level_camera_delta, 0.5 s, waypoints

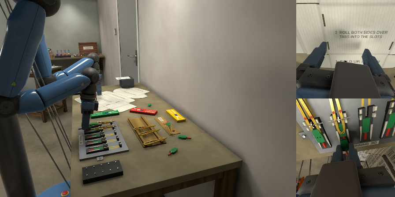R -287 394 824, -19 98 -7, 32 0 -95, 19. L -356 383 1330, 0 100 0, 55 0 -83, 94. Base. Camera 441, 0 31 95, 100 2 0

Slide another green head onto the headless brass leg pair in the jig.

R506513502500500500490 L500500500 B500500500
